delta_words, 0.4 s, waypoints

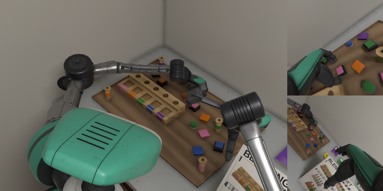R 210 649 542, 0 100 0, 52 0 85, 96, tips 15 -12 123, 21 106 124, 4 106 125, -13 107 122, -28 104 102. L 183 949 996, 0 100 -1, -72 0 -70, 51, tips 15 -14 124, 24 -80 125, 7 -80 125, -10 -40 66, -21 -39 60. Base. Camera 1009, -1 68 73, 100 2 0

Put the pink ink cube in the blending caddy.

R right 0 L left 1 down 24 away 2 tipaway 0 close 14t500494500i500506500m500506500r499500500l501500500 B500500500
